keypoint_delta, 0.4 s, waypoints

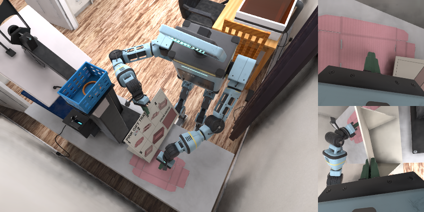R -140 1134 552, 31 85 -42, -74 49 45, 3. L -68 1376 258, -39 87 -30, -82 -18 54, 0. Base. Camera 2178, -5 88 46, 100 6 0

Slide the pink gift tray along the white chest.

R500500500497501502503497498 L498526503501501499501501499 B500500500
